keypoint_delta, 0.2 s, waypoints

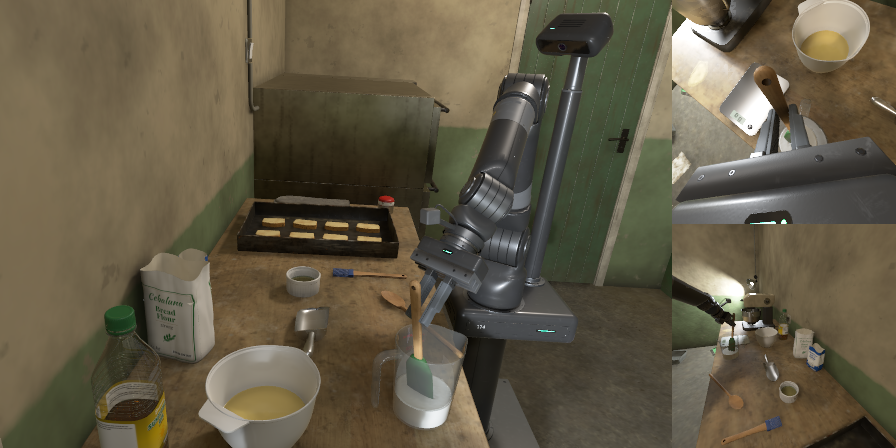R 154 400 652, -49 73 -47, -70 -1 71, 16. Camera 1499, 2 36 93, 100 -5 0

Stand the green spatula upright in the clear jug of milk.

R494523494518501483484501518
